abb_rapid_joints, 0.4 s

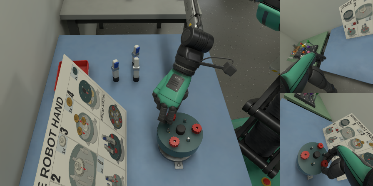R joints 130 66 -124 121 69 -51 50, 522 -211 110, 1 1 -100, 97 22 1, 17, tips 14 30 124, 24 63 125, 6 62 125, -10 43 56, -22 42 51. L joints 86 49 -50 112 59 -98 50, 542 178 242, 0 0 -100, -100 0 0, 96, tips 15 12 123, 21 -106 124, 4 -106 125, -12 -107 122, -28 -104 102. Torso joints 195. Base. Camera 849 8 686, -42 -46 -78, -75 66 2
T_ROB_R: MoveAbsJ [130.1,66.4,-123.5,120.7,68.6,-50.9,49.8], vmax, fine, tool0;
T_ROB_R: g_MoveTo 17.2;
T_ROB_R: Set_thumb [14.2,30.3,124.1];
T_ROB_R: Set_index [23.6,62.8,125.2];
T_ROB_R: Set_middle [6.4,62.3,125.0];
T_ROB_R: Set_ring [-9.9,43.2,56.0];
T_ROB_R: Set_little [-21.9,41.8,51.0];
T_ROB_L: MoveAbsJ [85.8,48.5,-50.3,111.9,59.3,-98.0,49.5], vmax, fine, tool0;
T_ROB_L: g_MoveTo 96.0;
T_ROB_L: Set_thumb [15.1,12.0,123.1];
T_ROB_L: Set_index [21.1,-105.7,124.2];
T_ROB_L: Set_middle [4.0,-106.2,125.3];
T_ROB_L: Set_ring [-12.5,-106.9,121.5];
T_ROB_L: Set_little [-28.1,-104.4,102.2];
Set_torso [195.1];
Set_base [0.0,0.0,0.0];

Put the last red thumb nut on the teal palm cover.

T_ROB_R: MoveAbsJ [127.6,49.2,-120.8,118.2,63.7,-82.9,107.6], vmax, fine, tool0;
T_ROB_R: g_MoveTo 2.3;
T_ROB_R: Set_thumb [17.4,54.5,115.3];
T_ROB_R: Set_index [21.3,49.4,120.5];
T_ROB_R: Set_middle [5.9,51.0,120.3];
T_ROB_R: Set_ring [-10.0,43.4,55.6];
T_ROB_R: Set_little [-21.5,41.8,51.1];
T_ROB_L: MoveAbsJ [85.8,48.5,-50.4,111.8,59.3,-98.0,49.5], vmax, fine, tool0;
Set_base [-0.1,0.0,0.0];
